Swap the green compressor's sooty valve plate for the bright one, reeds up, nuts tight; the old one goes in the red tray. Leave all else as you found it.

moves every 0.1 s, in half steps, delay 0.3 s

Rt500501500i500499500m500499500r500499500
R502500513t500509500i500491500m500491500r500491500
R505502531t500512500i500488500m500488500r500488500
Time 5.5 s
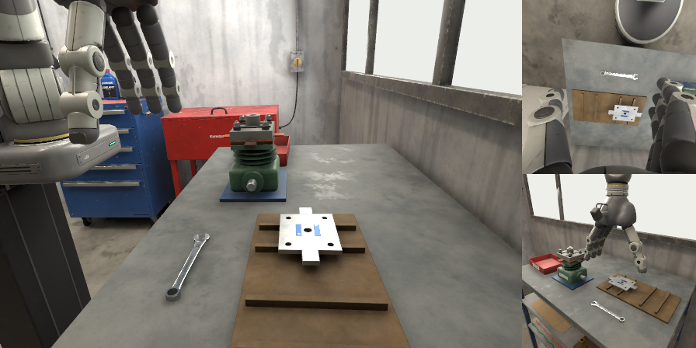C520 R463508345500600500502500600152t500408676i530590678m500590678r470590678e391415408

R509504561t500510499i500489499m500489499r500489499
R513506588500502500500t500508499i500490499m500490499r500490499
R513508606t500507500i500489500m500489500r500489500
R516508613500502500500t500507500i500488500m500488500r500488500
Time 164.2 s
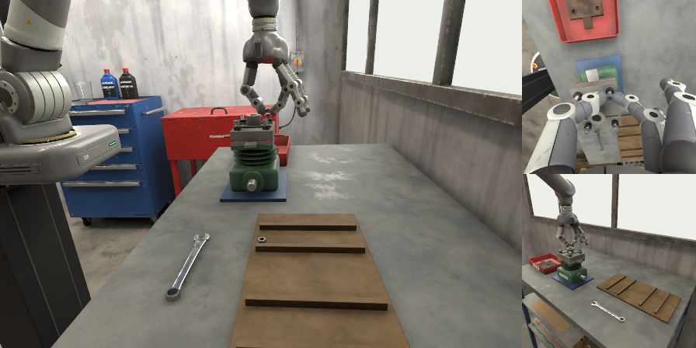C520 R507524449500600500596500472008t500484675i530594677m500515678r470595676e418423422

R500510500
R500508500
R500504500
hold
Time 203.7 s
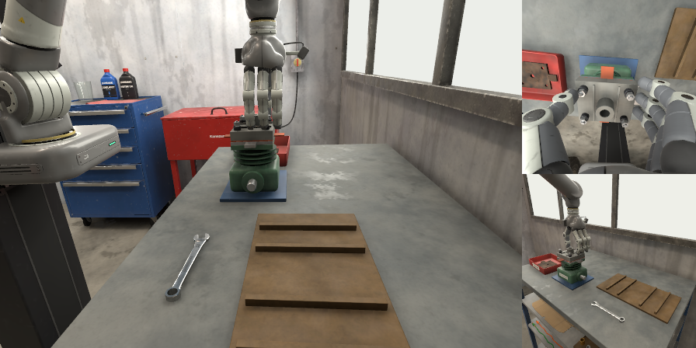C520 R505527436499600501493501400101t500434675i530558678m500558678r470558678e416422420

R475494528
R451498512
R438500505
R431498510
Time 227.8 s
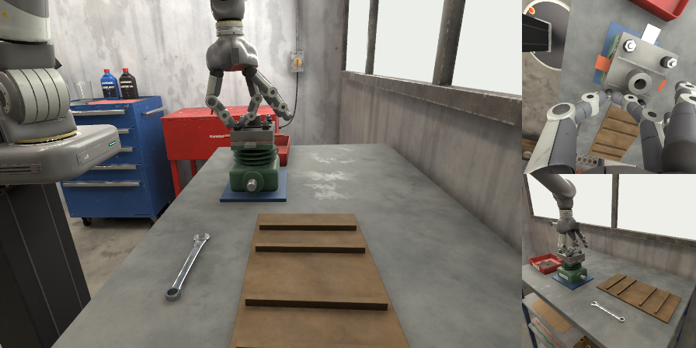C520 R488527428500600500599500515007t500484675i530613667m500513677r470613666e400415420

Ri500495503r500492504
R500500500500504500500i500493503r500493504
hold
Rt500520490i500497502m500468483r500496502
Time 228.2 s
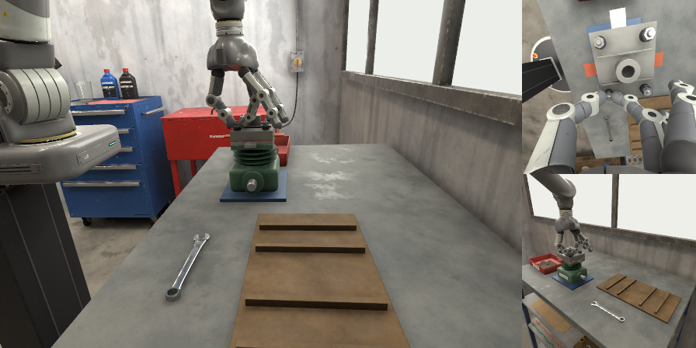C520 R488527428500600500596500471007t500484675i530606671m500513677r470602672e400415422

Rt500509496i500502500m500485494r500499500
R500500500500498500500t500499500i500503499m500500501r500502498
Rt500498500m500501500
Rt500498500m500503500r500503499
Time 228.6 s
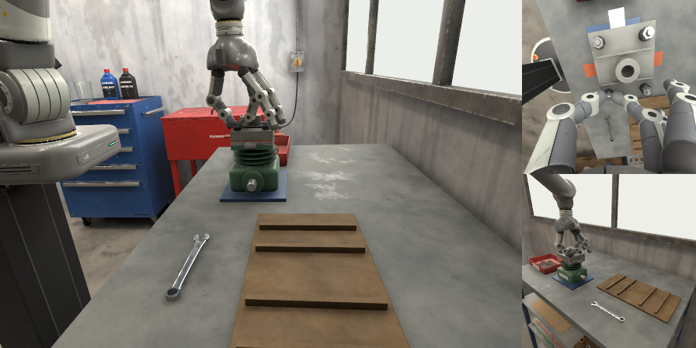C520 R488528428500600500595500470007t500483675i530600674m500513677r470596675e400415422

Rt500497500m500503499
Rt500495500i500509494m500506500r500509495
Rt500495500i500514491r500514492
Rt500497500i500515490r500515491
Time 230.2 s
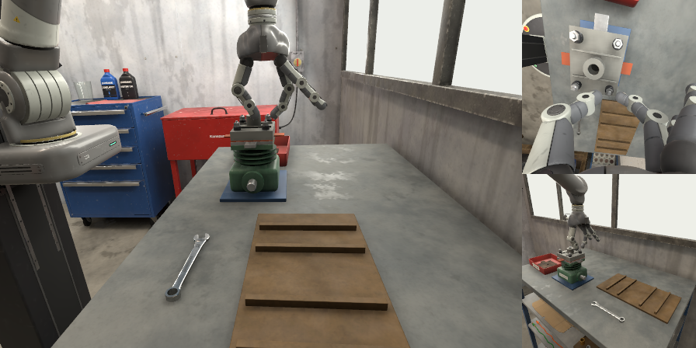C520 R505524427499600500600501502023t500476676i530624657m500522678r470624657e413421416

hold
hold
hold
Rt500504500m500495500
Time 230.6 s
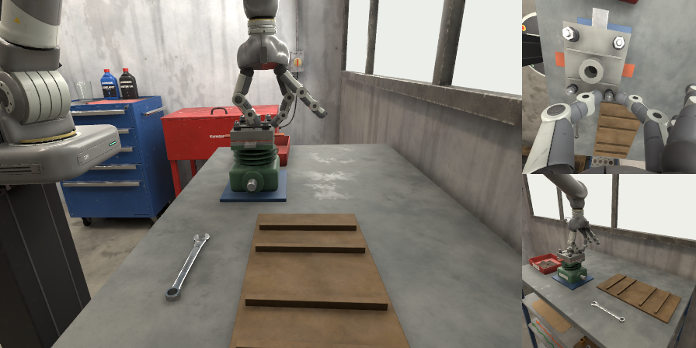C520 R505527427500600500600500502023t500476676i530624657m500522678r470624657e414422416

hold
Rt500504500m500495500
Rt500504500m500495500
Rt500504500m500495500
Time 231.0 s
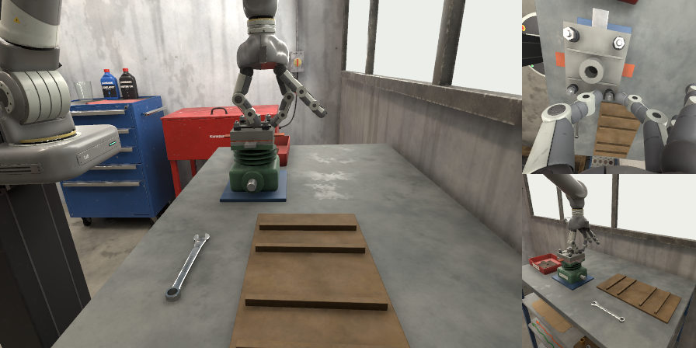C520 R505527427500600500600500502019t500477676i530624657m500520678r470624657e414421416

Rt500504501m500499500
Rt500499500m500498499
Rt500507497i500498502m500486494r500499501
Rt500516493i500494505m500472487r500495504
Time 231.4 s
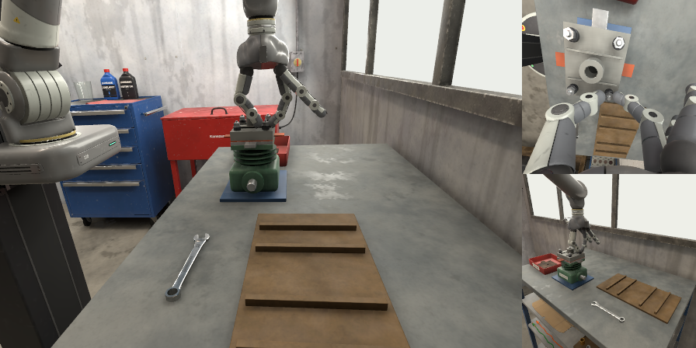C520 R505527427500600500600500502011t500482676i530624657m500516679r470624657e414421416

Rt500523489i500493506m500463480r500492507
R498500500500510500500i500492506m500465480r500492506
R498500500500534500500t500522489i500492506m500465480r500492506
R500500500500550500500i500492506r500492506e500500502
R500500500500554500500i500492505r500492505
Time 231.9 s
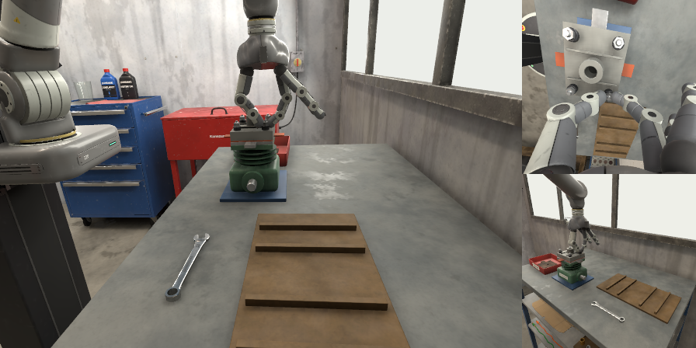C520 R505527427500600500600500502007t500483675i530621660m500513678r470621660e414421416

R500500500500556500500i500492505r500492505
R500500500500556500500i500492505
R498500500500544500500i500492505r500494504
R498500500500520500500i500492504r500494503
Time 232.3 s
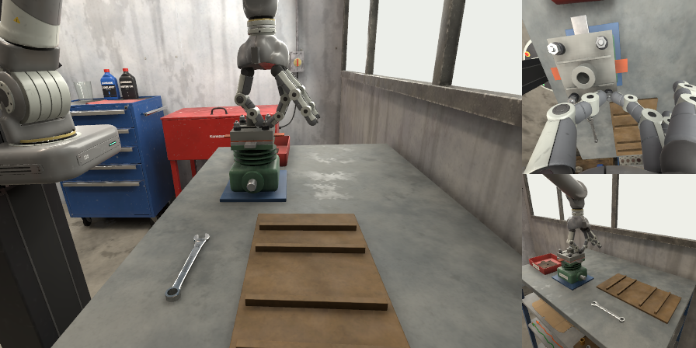C520 R505528427500600500595500470006t500484675i530610668m500513678r470610669e414421417

hold
hold
Rt500512495m500479491r500501500
Rt500501500i500502499m500498500
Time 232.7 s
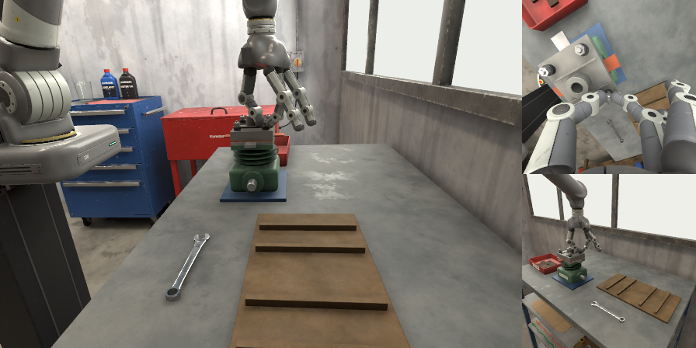C520 R505528427500600500581500442006t500484675i530601674m500513678r470603673e414421418

Rt500499500m500501500r500501500
R500500500t500497500m500502500
Rt500496499m500502499
Rt500494500i500507497m500505499r500505497
Rt500493501i500515491m500506500r500512492
R500500500500496500500t500492501i500516490m500504500r500516489
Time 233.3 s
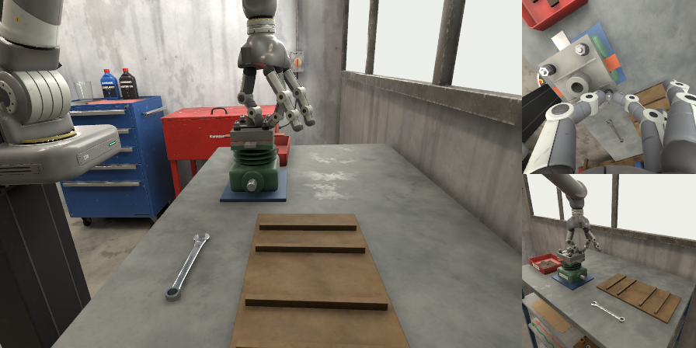C520 R505527427500600500582500442012t500482675i530599675m500516678r470601674e414421418

R500500502500468500500t500492501i500515490r500516488
R499500504500432500500t500492501i500512491r500512491
R500500502500412500500t500494501i500507494r500507494
R500500498500408500500t500501501i500504496r500504497
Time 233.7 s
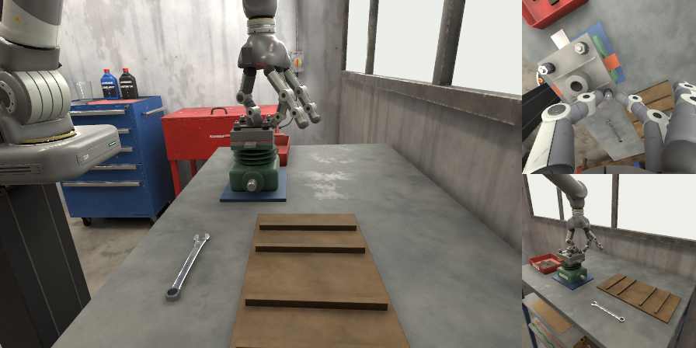C520 R505527427500600500584500446021t500477675i530614666m500522678r470614666e414421418

R500500498500408500500t500504500i500503497r500502498
R500500500500412502500i500504496e504504478
R500500500500442502500
R500500498500478500500
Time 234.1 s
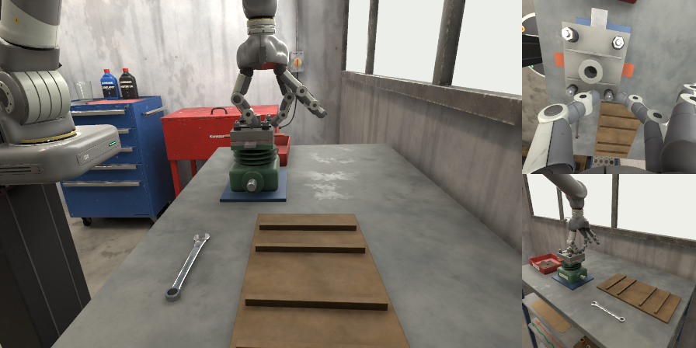C520 R505528427500600500599500510026t500472676i530621660m500522678r470624658e414421416

Rt500501500
hold
Rt500502500i500504497m500498500
Rt500505500m500496500
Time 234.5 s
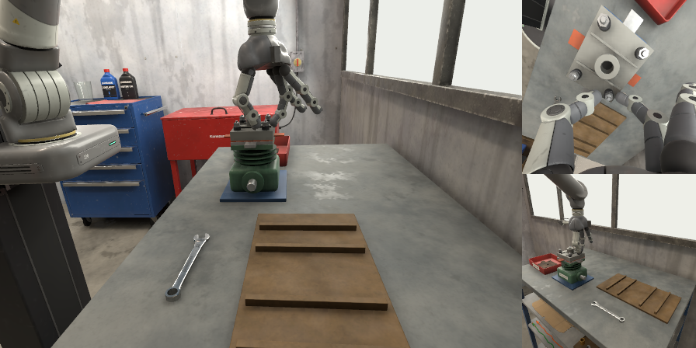C520 R505528427500600500589500545023t500475676i530621660m500522678r470624657e414422413

hold
Rt500504500m500496500
Rt500504500m500496500
Rt500504500m500496500
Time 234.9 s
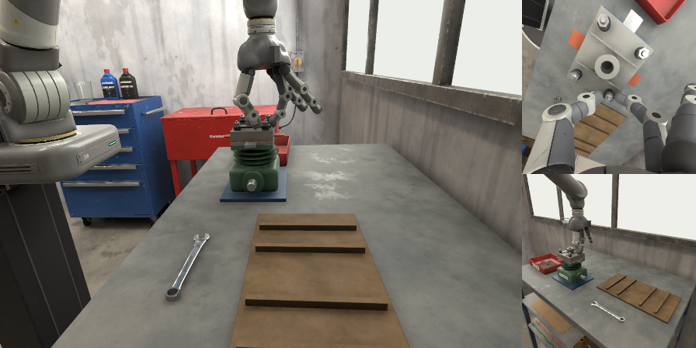C520 R505527427500600500590500544018t500478676i530624658m500519678r470624657e414422413

Rt500504500m500496500
Rt500502500m500497499
Rt500510495i500495504m500483492r500496504
Rt500519491i500493506m500470485r500493506
R500500500500502500500t500523489i500493506m500465481r500493506
R500498500500524500500i500492506m500466481r500492506
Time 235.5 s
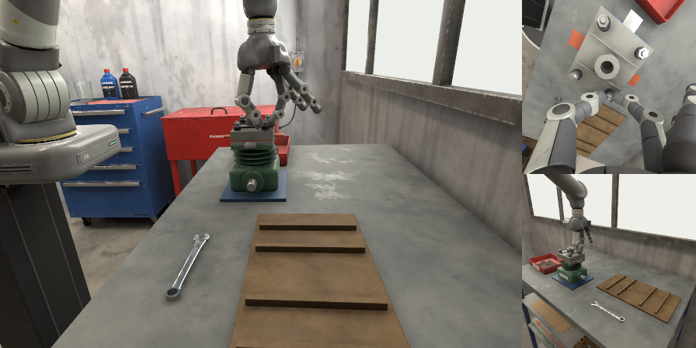C520 R505527427500600500590500544010t500482676i530625657m500516678r470624657e414422413

R500498500500552500500i500492506r500492506
R500498500500566500500t500522489i500492506r500492506
R500498500500568500500i500492505r500492505
R500498500500568500500i500492505r500492505
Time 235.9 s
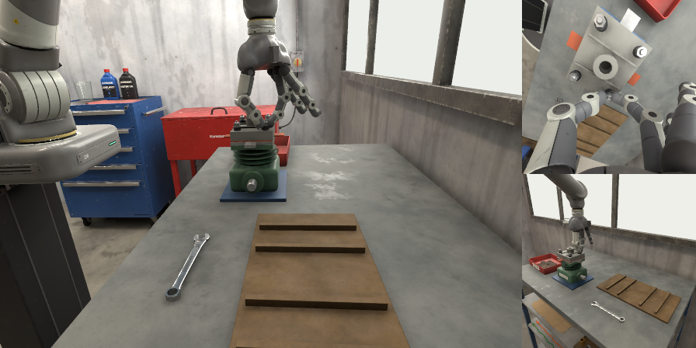C520 R505528427500600500591500541007t500484675i530618663m500514677r470618663e414422413

R500498500500566500500i500493504r500494504
R500498500500544500500i500493504r500494504
R500498500500518500500
Ri500496502r500499500
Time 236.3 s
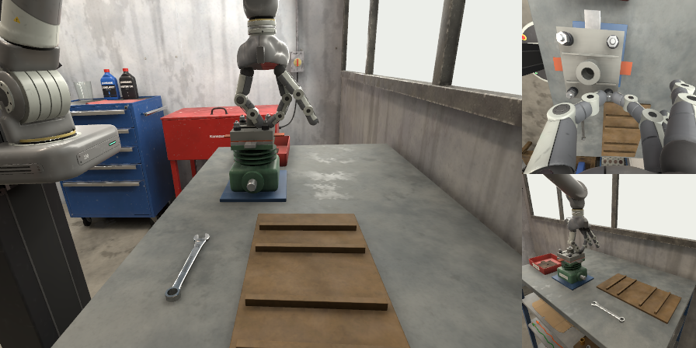C520 R505528427500600500599500486007t500484675i530606671m500514677r470606671e414421416

hold
Ri500497501r500501499
Rr500497501
Ri500497501
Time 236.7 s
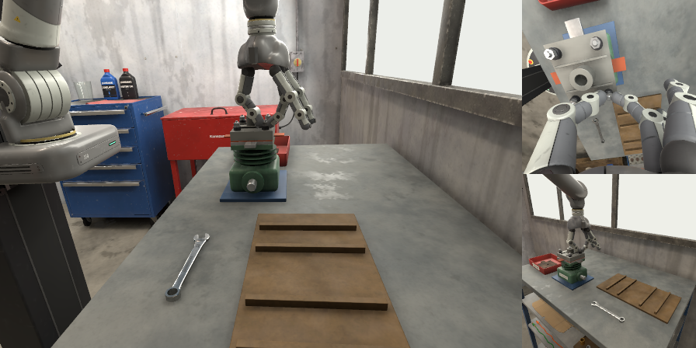C520 R505528427500600500594500466007t500484675i530600674m500514677r470601674e414421417

Rr500496502
R500496500r500496502
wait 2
R500498500500500500500t500514494m500479490
Rt500502499m500496499r500501500
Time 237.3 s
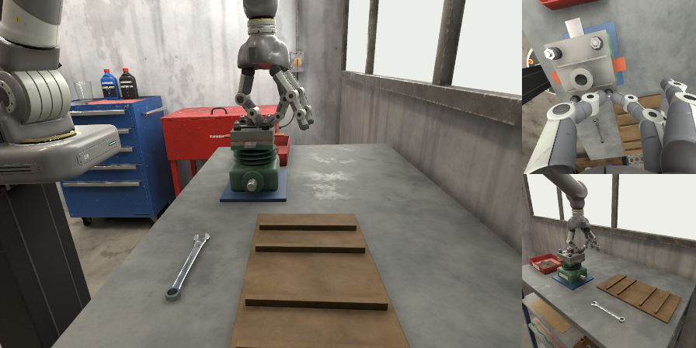C520 R505528427500600500594500466007t500484675i530595676m500514677r470596676e414421417

R500498500500500500500t500499500m500501500r500501499
Rt500498500m500502500
Rt500497500m500503500
Rt500495500i500505497m500504500r500506497
Rt500495500i500516491m500505500r500515492
Ri500517491r500517490
Ri500516490r500516489
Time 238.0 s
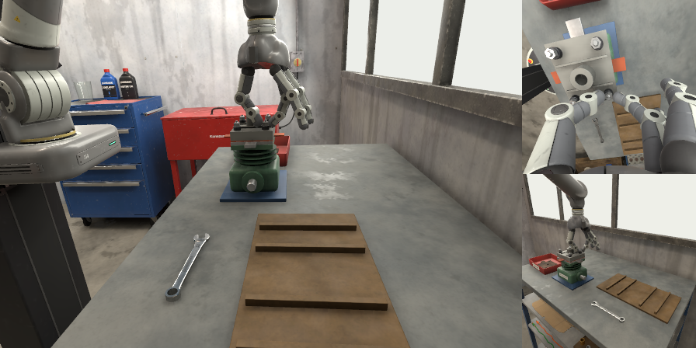C520 R505527427500600500594500467014t500480676i530595676m500517678r470596675e414421417

Ri500514490r500514490
Ri500511491r500510492
Ri500507494r500506495
hold
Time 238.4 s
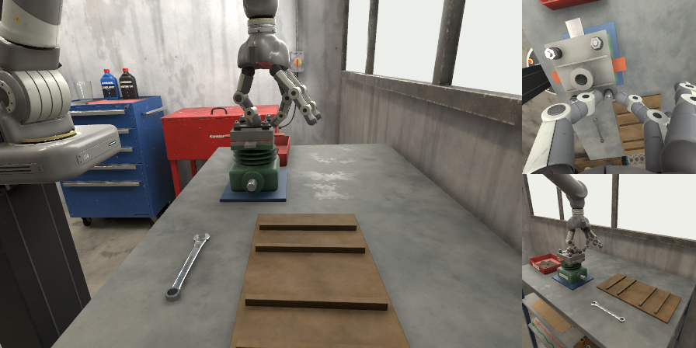C520 R505527427500600500594500467022t500476676i530615665m500521678r470616664e414421417

Ri500502498r500505496
R498502500500488500500
R498502500500470500500r500503497
R500500500500470500500
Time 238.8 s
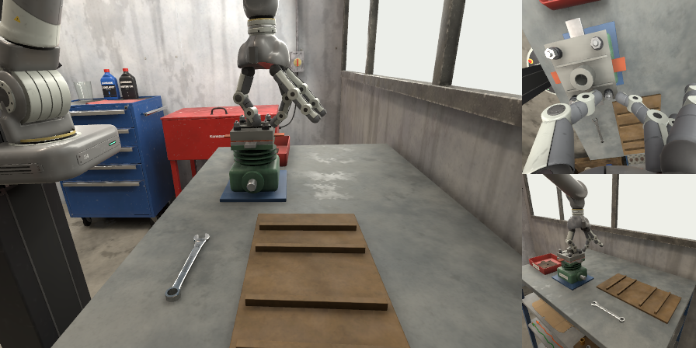C520 R505527427500600500594500467023t500476676i530624658m500522678r470621660e414421417

R500500500500486500500
hold
hold
R500498500500500500500t500504500m500497500
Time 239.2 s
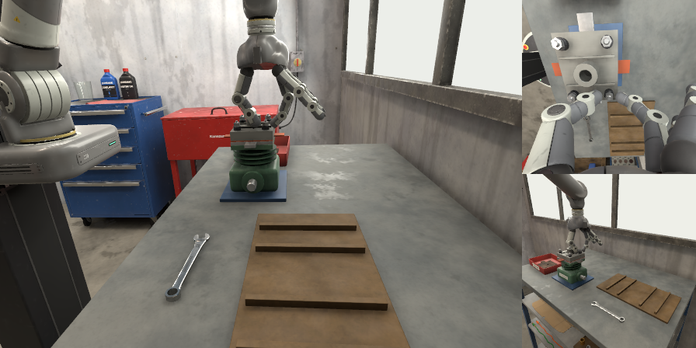C520 R505528427500600500599500483023t500476676i530624657m500522678r470625657e414421417

Rm500496500
Rt500504500m500496500
Rt500504500m500496500
Rt500504500m500496500
Rt500504500m500496500
